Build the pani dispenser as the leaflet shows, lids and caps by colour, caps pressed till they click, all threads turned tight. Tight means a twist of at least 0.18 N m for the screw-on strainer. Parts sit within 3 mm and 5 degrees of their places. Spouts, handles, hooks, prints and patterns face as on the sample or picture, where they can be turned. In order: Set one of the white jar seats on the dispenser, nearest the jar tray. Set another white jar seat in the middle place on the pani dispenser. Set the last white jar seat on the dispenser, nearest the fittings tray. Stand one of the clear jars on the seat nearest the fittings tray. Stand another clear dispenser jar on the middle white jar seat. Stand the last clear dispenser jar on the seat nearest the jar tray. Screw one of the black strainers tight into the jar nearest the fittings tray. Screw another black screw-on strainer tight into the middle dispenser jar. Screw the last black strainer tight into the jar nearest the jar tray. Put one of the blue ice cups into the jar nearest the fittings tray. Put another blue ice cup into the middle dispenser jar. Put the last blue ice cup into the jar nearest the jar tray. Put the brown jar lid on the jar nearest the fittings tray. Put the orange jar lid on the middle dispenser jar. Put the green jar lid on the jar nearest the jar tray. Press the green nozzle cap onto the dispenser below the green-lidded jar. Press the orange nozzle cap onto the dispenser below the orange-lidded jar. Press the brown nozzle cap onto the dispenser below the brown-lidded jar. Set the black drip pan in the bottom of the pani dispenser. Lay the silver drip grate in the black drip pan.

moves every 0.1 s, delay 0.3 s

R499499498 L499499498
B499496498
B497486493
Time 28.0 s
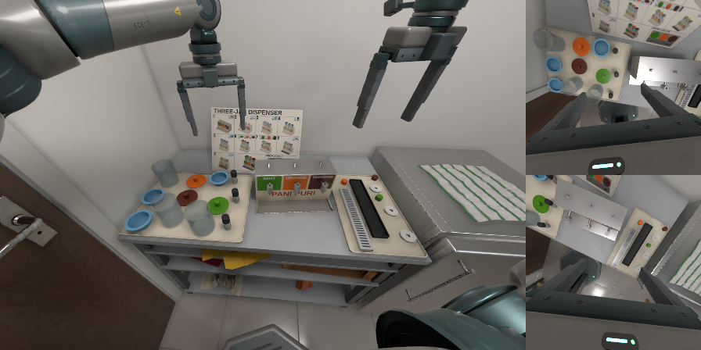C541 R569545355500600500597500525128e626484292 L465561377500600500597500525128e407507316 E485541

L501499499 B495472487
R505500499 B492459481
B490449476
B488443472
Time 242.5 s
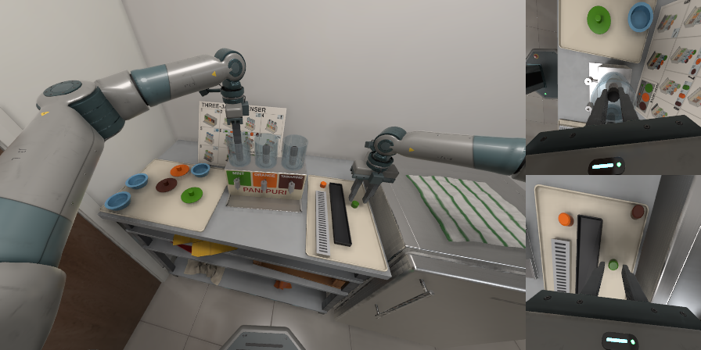C542 R591634367500600500598500479040e641545302 L475590393500600500499500600025e407534343 E502542

L500499499501568500500e502502501
L500499499500568500500
L500499499500569500500
L500499498500569500500
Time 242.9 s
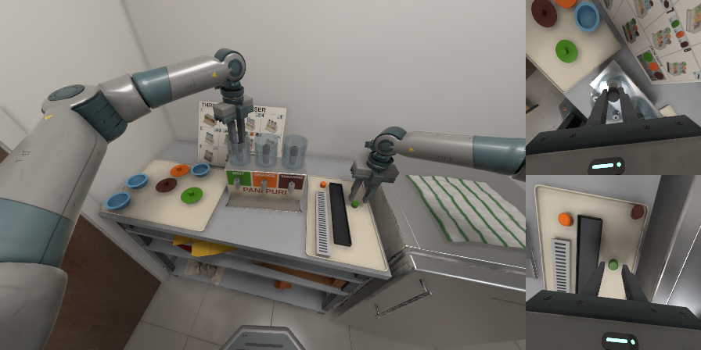C542 R591634367500600500598500479040e641545301 L475590393500600500573500569025e407536343 E502542

L500499498501568500500
L499499498500568500500
L499499498500564500500
L499499498500545500500
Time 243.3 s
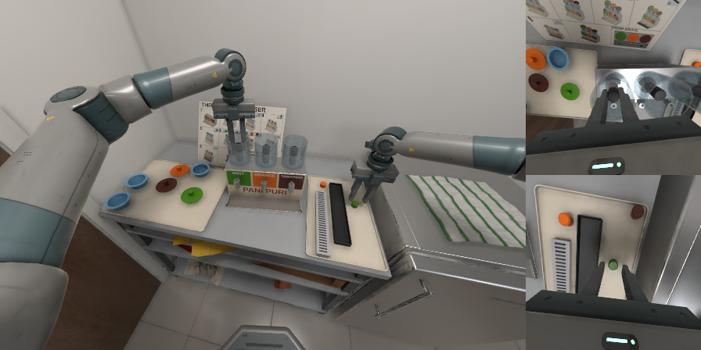C542 R591634367500600500598500479040e641545301 L475590393500600500600500492025e408536343 E502542

L499499499500523500500
hold
hold
hold
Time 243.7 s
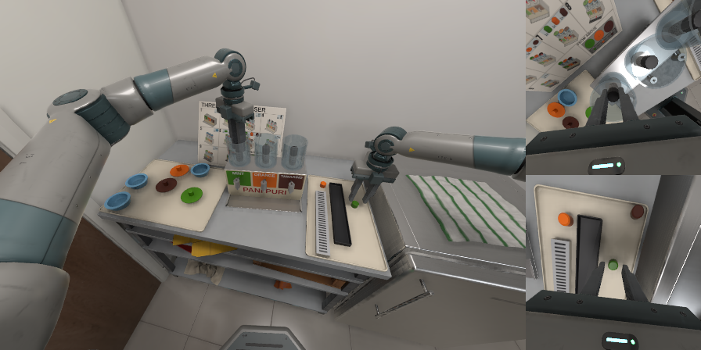C542 R591634367500600500598500479040e641545301 L475590393500600500572500431025e407538343 E502542

L499499499500500500510
L499499498500500500509
hold
hold
L499499499501496500500
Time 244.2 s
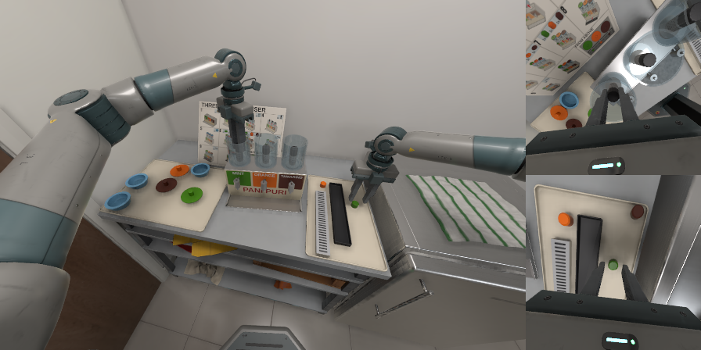C542 R591634367500600500598500479040e641545301 L475590393500600500570500429027e408538344 E502542

L499499499501477500500
L499499499500455500500
L499499499500439499500
L499499499500433499500e501497500
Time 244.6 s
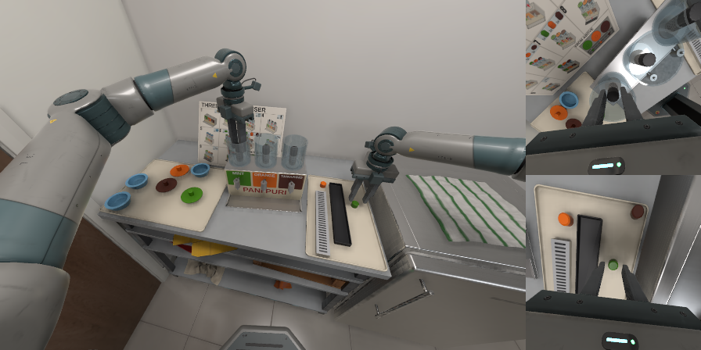C542 R591634367500600500598500479040e641545302 L476590393500600500571500430034e408538344 E502542

L499499499500432499500
L499499499500432500500
L499499499500432500500
L499499499500432500500
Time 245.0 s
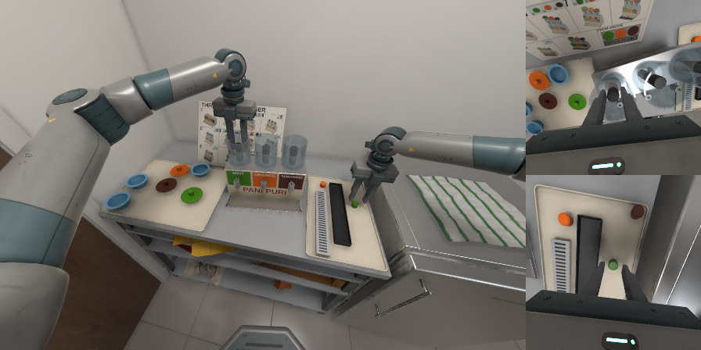C542 R591634367500600500598500479040e641545302 L475590393500600500599500485034e407537343 E502542

L499499499500432499500e500496499
L499499499500432499500
L498499499500432499500
L499499498500432500500
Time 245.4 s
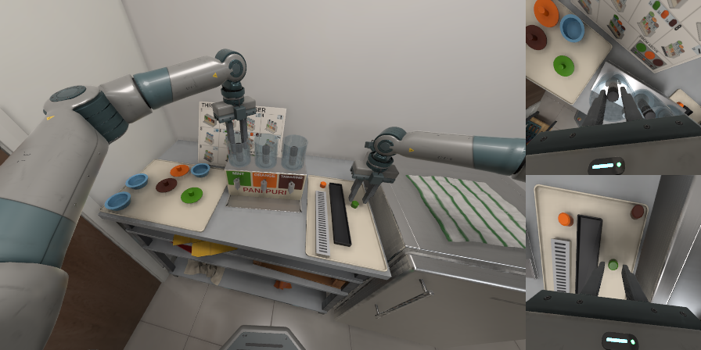C542 R591634367500600500598500479040e641545302 L475590393500600500578500563034e407536343 E502542

L499499498500432500500
L499499499500432500500
L499499499500432500500
L499499499500432500500e502494499
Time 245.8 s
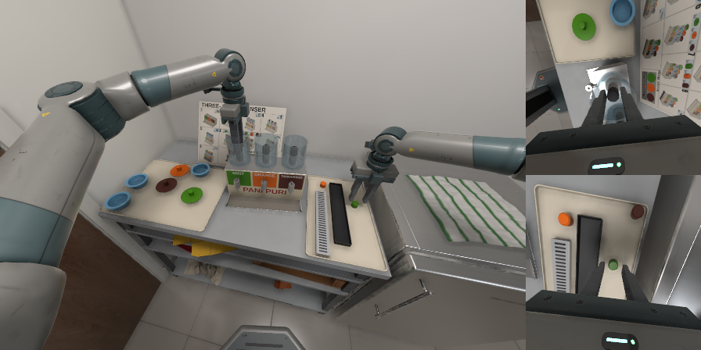C542 R591634367500600500598500479040e641545302 L475590393500600500506500600034e407534343 E502542

L499499499501432500500
L499499499501432500500
L499499499500432500500
L499499499500432499500
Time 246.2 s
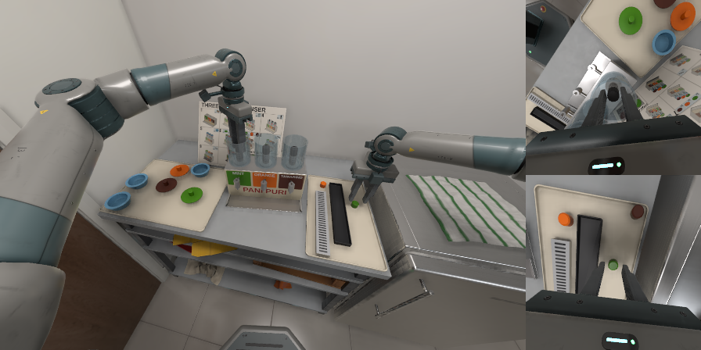C542 R591634367500600500598500479040e641545302 L475590393500600500431500572034e407532343 E502542

L499499499500432499500
L499499499500432500500
L499499498500432500500
L499499498500432500500e503491499
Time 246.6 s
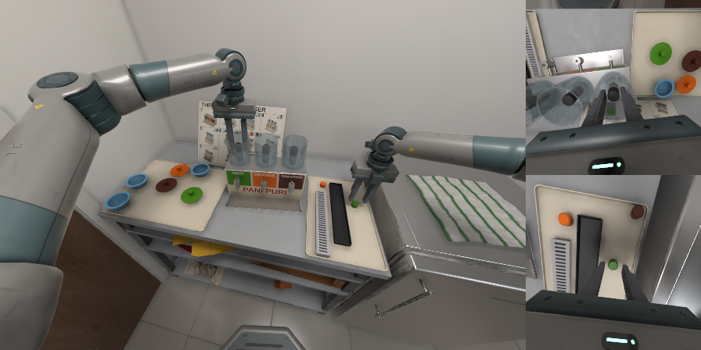C542 R591634367500600500598500479040e641545302 L475590393500600500400500497034e407530342 E502542

L499499499500432500500
L499498499500432500500
L499500499500432500500
L499499499500436500500
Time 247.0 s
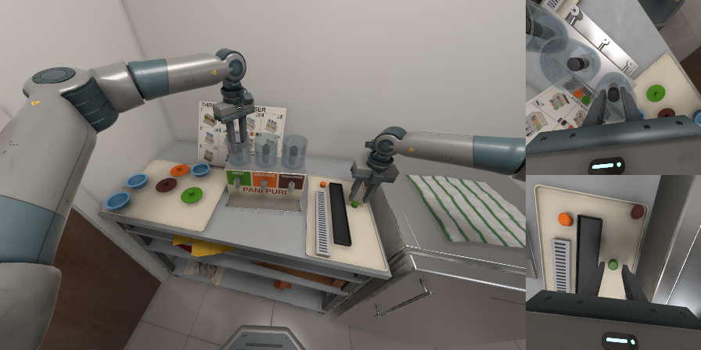C542 R591634367500600500598500479040e641545301 L475590393500600500435500424034e407528342 E502542

L499499499500455500500
L499499499500477500500
hold
L499499499500499500485
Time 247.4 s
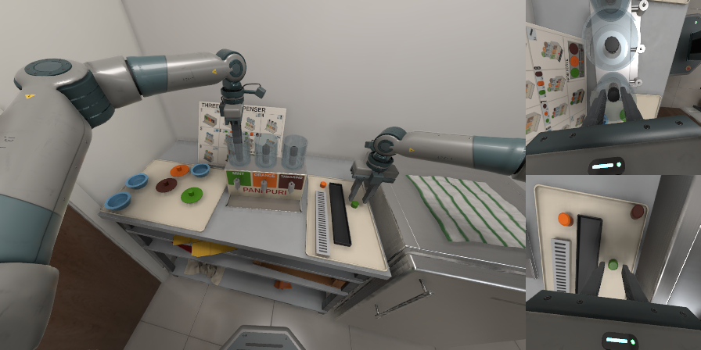C542 R591634367500600500598500479040e641545302 L475590393500600500511500401034e408524341 E502542

hold
hold
hold
hold
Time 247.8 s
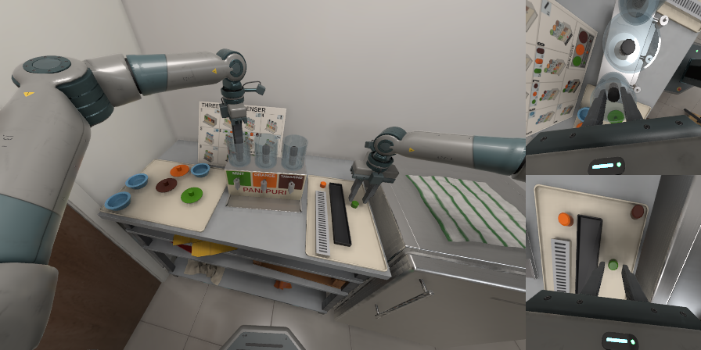C542 R591634367500600500598500479040e641545302 L475590393500600500531500405032e408524341 E502542

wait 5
L499499499501523500500
L499499499501546500500
L498499499500563500500
L498499500500567500500
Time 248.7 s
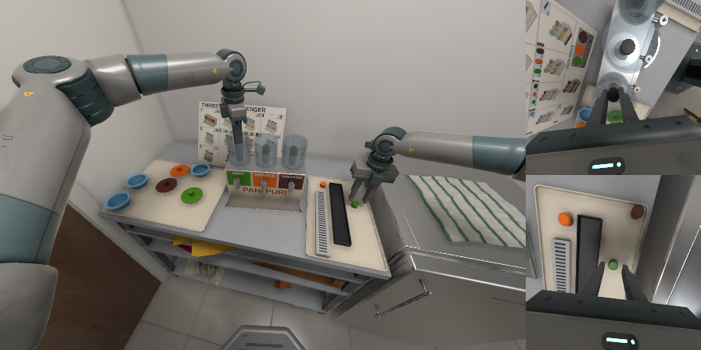C542 R591634367500600500598500479040e641545302 L475590393500600500529500404025e408524341 E502542

L499499500500568500500
L499499500500568500500
L499499500500568500500
L499499500500568500500
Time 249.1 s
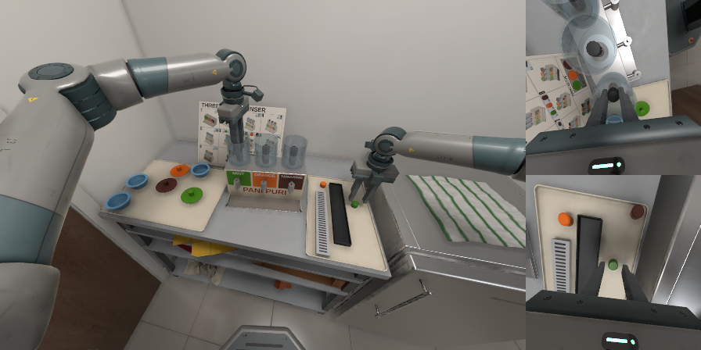C542 R591634367500600500598500479040e641545302 L475590393500600500458500409025e407526341 E502542

L499499500500568500500
L499499500500568500500e503505502
L499499500500568500500
L499499500500568500500
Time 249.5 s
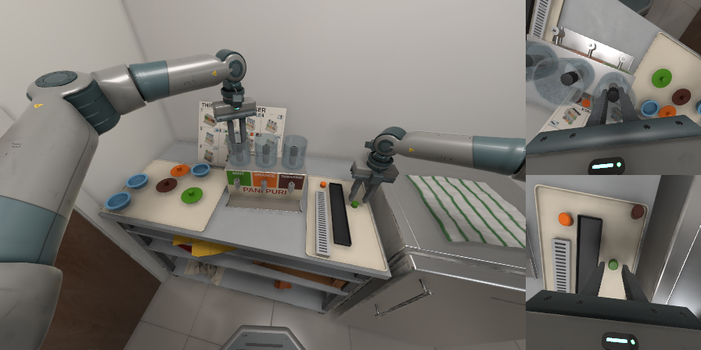C542 R591634367500600500598500479040e641545302 L475590393500600500405500470025e407530342 E502542

L499499500500568500500
L499499500500568500500
L499499500500568500500
L499499500500568500500
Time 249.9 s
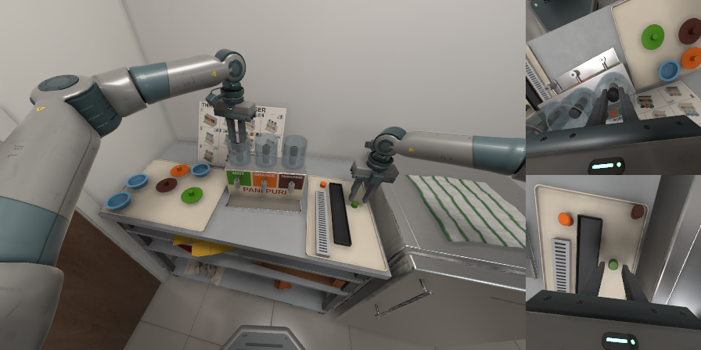C542 R591634367500600500598500479040e641545302 L475590393500600500413500550025e407531342 E502542

L500499500500568500500
L500499500501568500500
L500499500501568500500
L500499499501568500500
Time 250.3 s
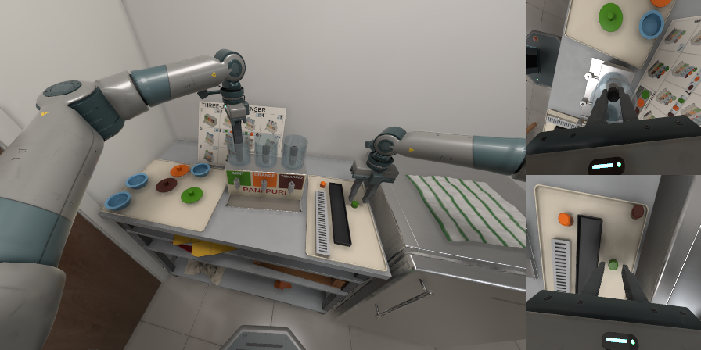C542 R591634367500600500598500479040e641545302 L475590393500600500478500598025e407534343 E502542

L500499499501568500500e502503501
L500499499501568500500
L500499499501569500500
L499499499501569500500
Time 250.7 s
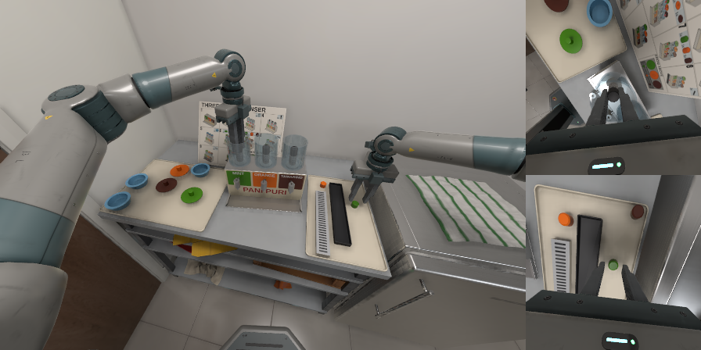C542 R591634367500600500598500479040e641545302 L475590393500600500557500582025e407536343 E502542

L499499499501568500500
L499499499501568500500
L499499499501568500500
L499499499501564500500
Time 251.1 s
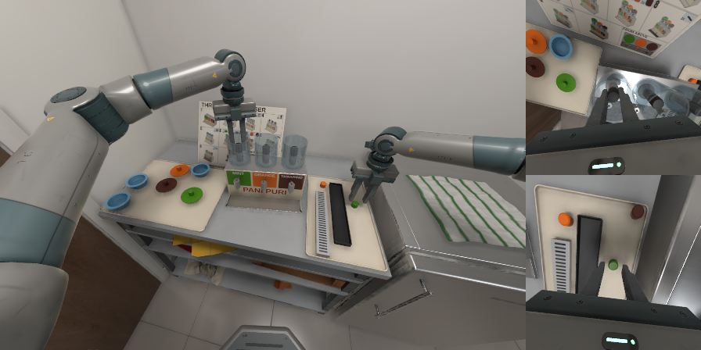C542 R591634367500600500598500479040e641545301 L475591393500600500599500512025e407537343 E502542

L499499499501545500500
L499499499501523500500
hold
hold
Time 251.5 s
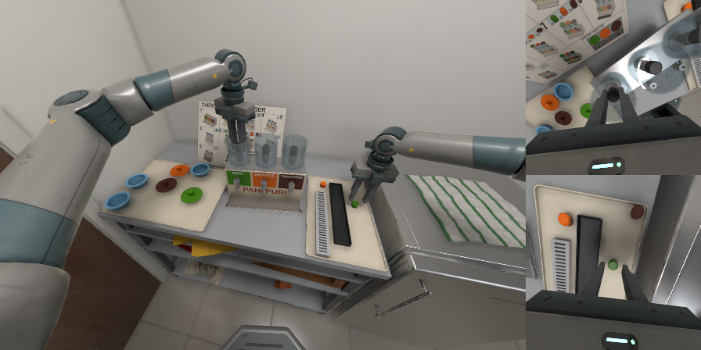C542 R591634367500600500598500479040e641545301 L475591393500600500578500438025e408538344 E502542

hold
L499499499501500500510
L499499499501500500509
L499499499500496500500
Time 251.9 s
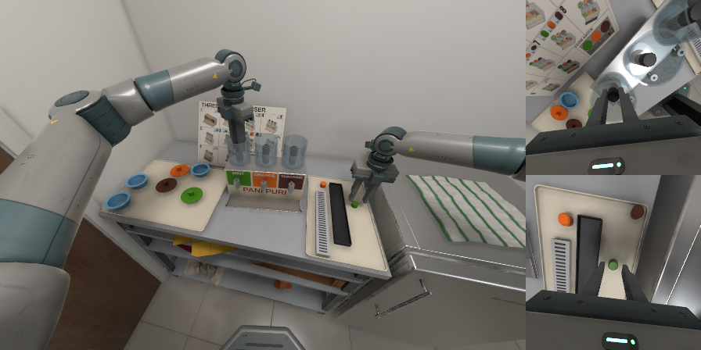C542 R591634367500600500598500479040e641545301 L475591393500600500570500429025e408538344 E502542

L499499499500477499500
L499499499500455499500e501496500
L499499499500439500500
L499498499500433500500
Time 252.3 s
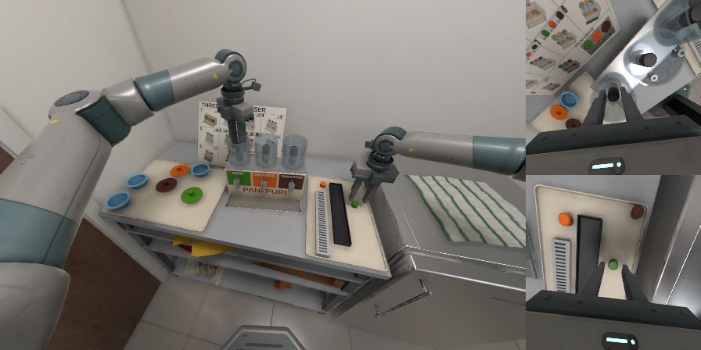C542 R591634367500600500598500479040e641545302 L475591393500600500572500431034e408538344 E502542

L499499499500432500500
L499499499500432499500
L499499499500432499500
L499499498500432500500
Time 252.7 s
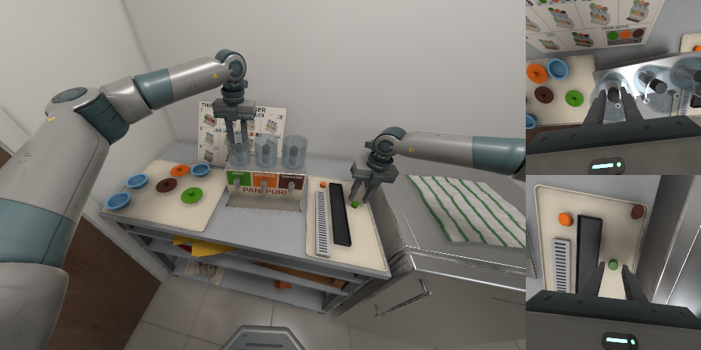C542 R591634367500600500598500479040e641545302 L475591393500600500600500495034e408537343 E502542

L499499498500432500500
L499499499500432500500
L499499499500432500500
L499499499500432500500e500494498
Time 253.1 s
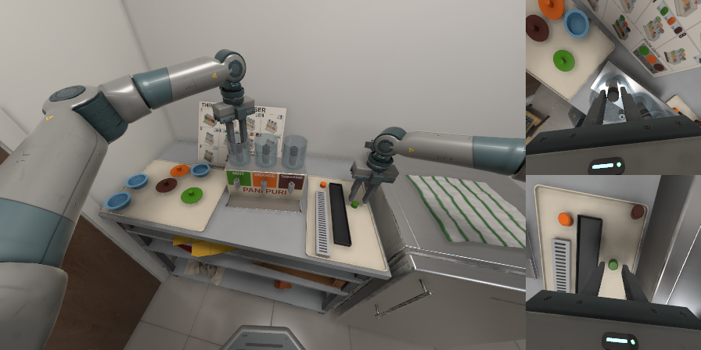C542 R591634367500600500598500479040e641545302 L475591393500600500571500570034e407536343 E502542

L499499499501432500500
L499499499501432499500
L499499499500432499500
L499499499500432499500
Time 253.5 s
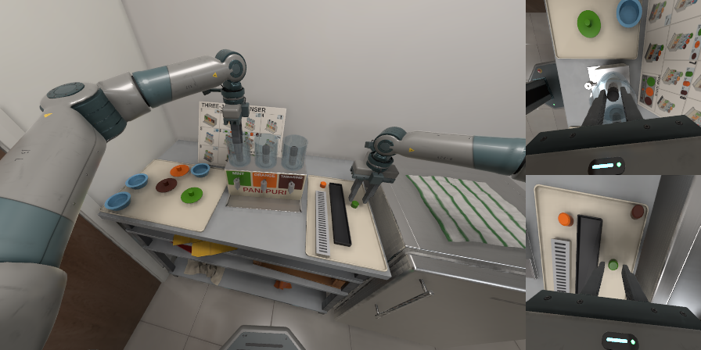C542 R591634367500600500598500479040e641545301 L475591393500600500496500600034e408535343 E502542

L499499499500432500500
L499499499500432500500
L499499498500432500500
L499499499500432500500
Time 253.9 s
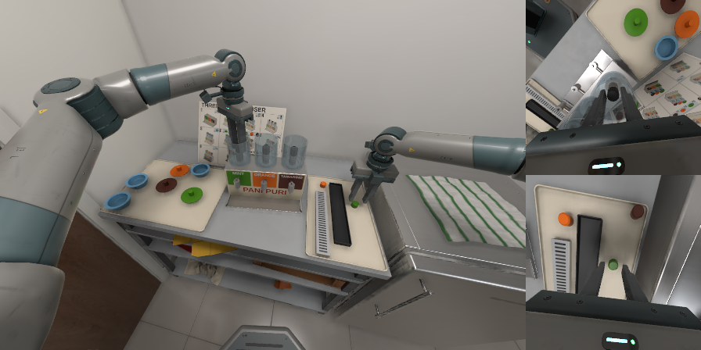C542 R591634367500600500598500479040e641545302 L475590393500600500424500565034e407532342 E502542

L499499499500432500500e503492499
L499499499500432500500
L499499499500432500500
L499499498500432500500
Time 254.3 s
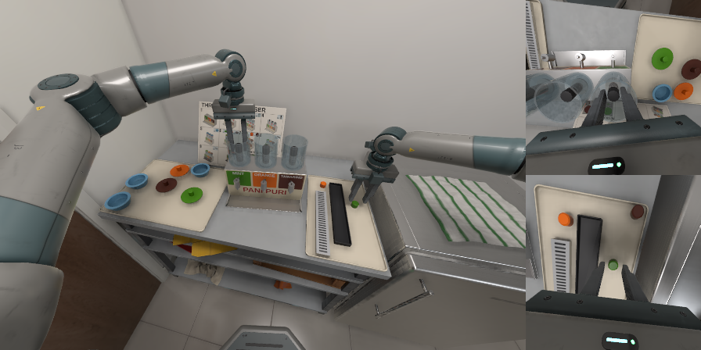C542 R591634367500600500598500479040e641545302 L475591393500600500401500487034e407531342 E502542

L499499499501432500500
L499499499501432500500
L499499499500432499500
L499499499500436499500
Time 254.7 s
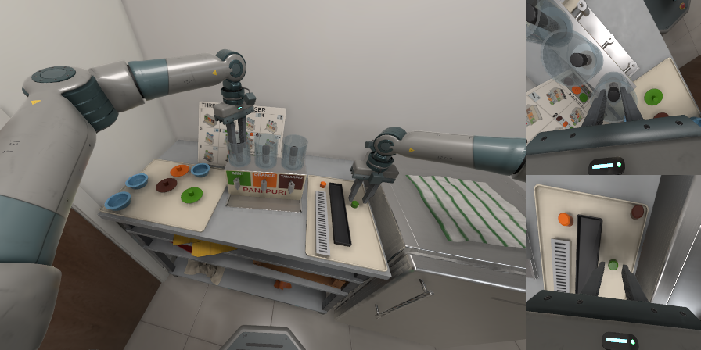C542 R591634367500600500598500479040e641545302 L475591393500600500442500418034e408528342 E502542

L499499499500455499500
L499499499500477500500
L499499498
L499499498500499500485
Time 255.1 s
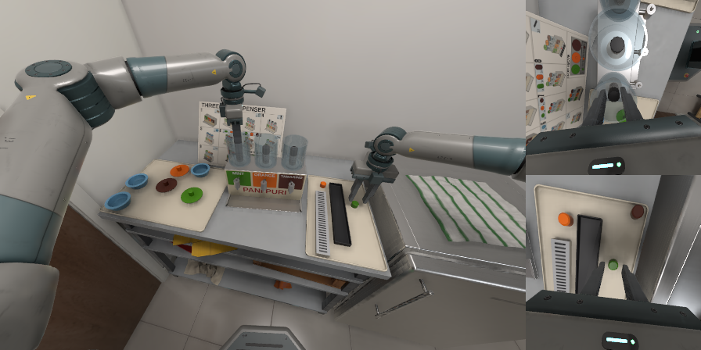C542 R591634367500600500598500479040e641545302 L475591394500600500519500402034e407525341 E502542

hold
hold
hold
hold
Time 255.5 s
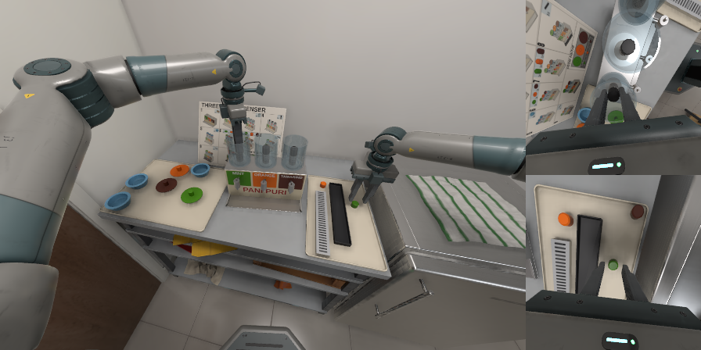C542 R591634367500600500598500479040e641545302 L475591393500600500530500405025e408525341 E502542

hold
L498499499500523500500
L498499499500546500500
L498499499500563500500
L498499499500567500500
L498499499500568500500
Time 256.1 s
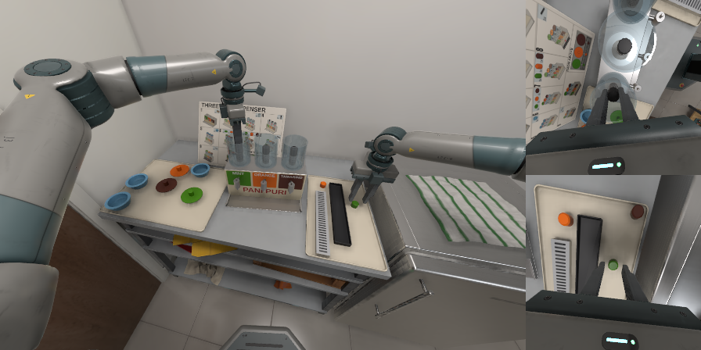C542 R591634367500600500598500479040e641545302 L475591393500600500517500401025e407525341 E502542

L498499500500568500500e503505502
L499499500500568500500
L499499500501568500500
L499499500501568500500
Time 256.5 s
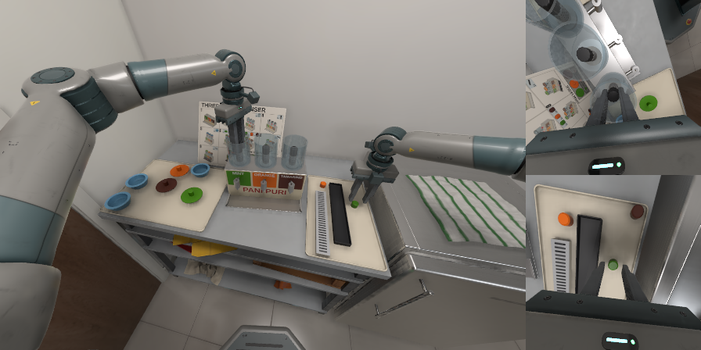C542 R591634367500600500598500479040e641545302 L475591393500600500440500420025e407528342 E502542

L499499500501568500500
L499499500501568500500
L499499500501568500500
L499499500501568500500
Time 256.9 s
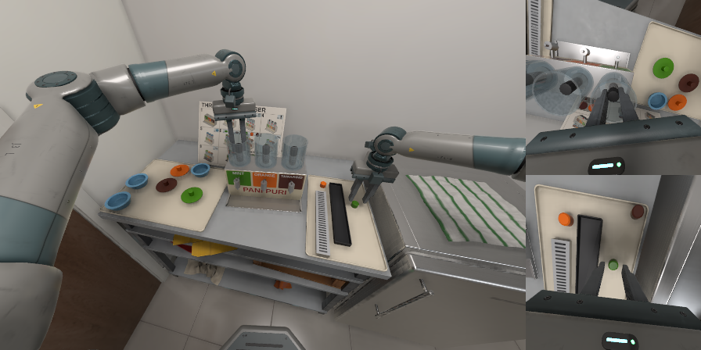C542 R591634367500600500598500479040e641545302 L475591393500600500400500490025e407530342 E502542

L499499500501568500500
L499499500501568500500
L500499500501568500500
L500499500501568500500
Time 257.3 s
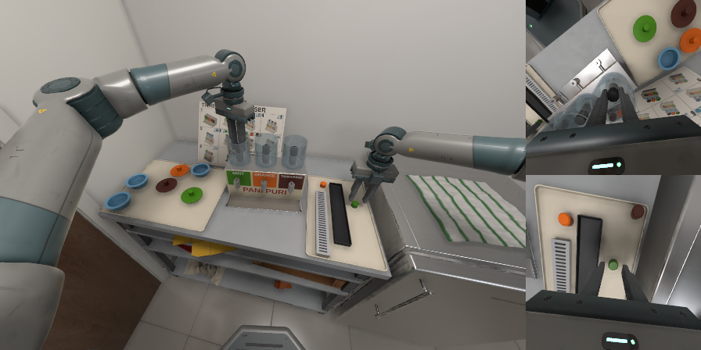C542 R591634367500600500598500479040e641545302 L475591393500600500426500567025e407532343 E502542

L500499500501568500500
L500499500501568500500
L500499499501568500500
L500499499501568500500e502502501
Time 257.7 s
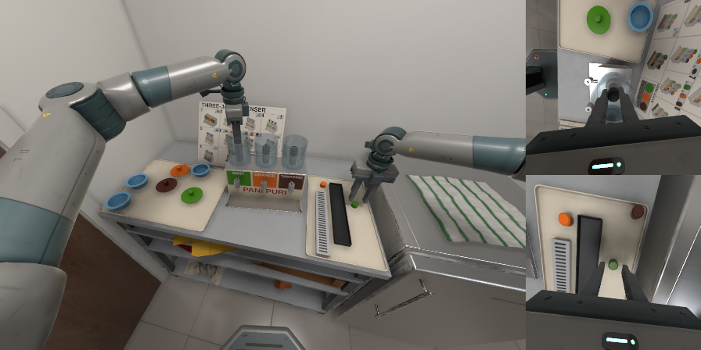C542 R591634367500600500598500479040e641545302 L475591393500600500499500600025e407534343 E502542

L500499499500568500500
L500499499500568500500
L500499499500569500500
L499499499500569500500
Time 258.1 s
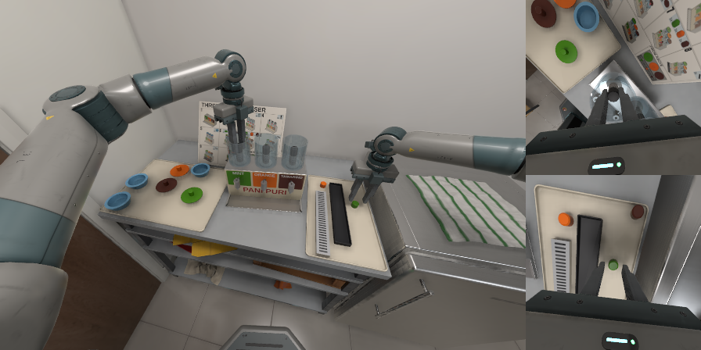C542 R591634367500600500598500479040e641545301 L475591393500600500573500568025e407536343 E502542

L499499499500568500500
L499499499500568500500
L499499498500566500504
L499499498500548500500
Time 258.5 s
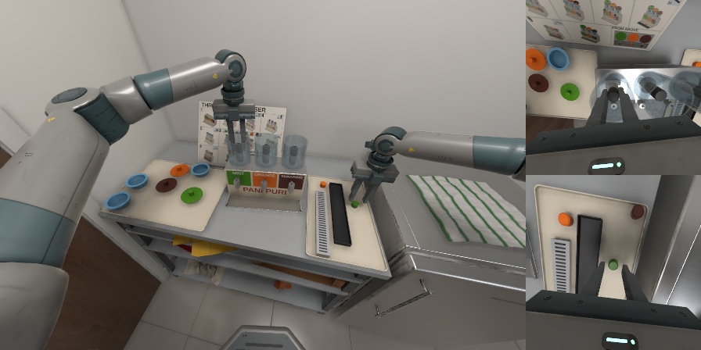C542 R591634367500600500598500479040e641545301 L475591393500600500600500492025e408537343 E502542

L499499498500526500500
hold
L499499499
hold
